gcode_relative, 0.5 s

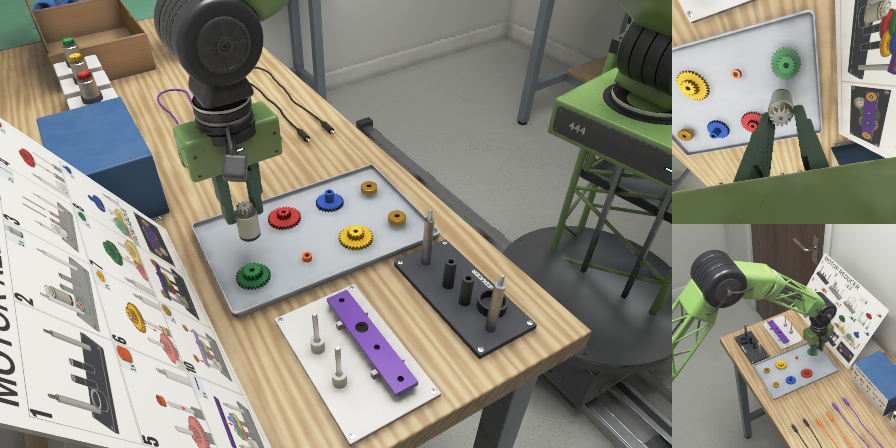R 886 -110 66, 0 0 -100, 99 -14 0, 26. Camera 1102 401 514, -44 -62 -66, -80 61 -4

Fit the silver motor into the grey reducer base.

G91 G1 X-56.4 Y102.9 Z13.7 A0.0 B0.0 C0.0 S0.0
